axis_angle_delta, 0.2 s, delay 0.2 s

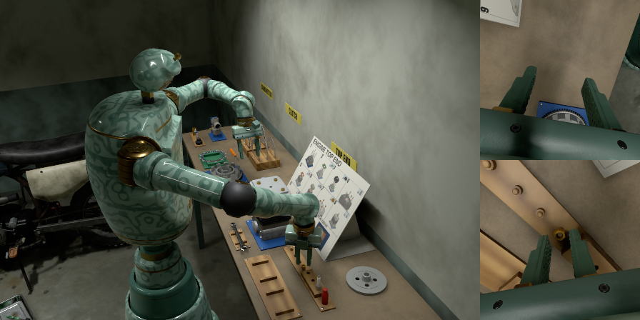R 527 -210 41, 0 0 -100, 97 -25 0, 23. L 370 251 207, 7 -20 -98, -97 -26 -1, 56. Base. Camera 380 -1330 976, -3 89 -45, 100 0 -6

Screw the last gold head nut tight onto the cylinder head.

right position: 0.0 0.1 -1.3
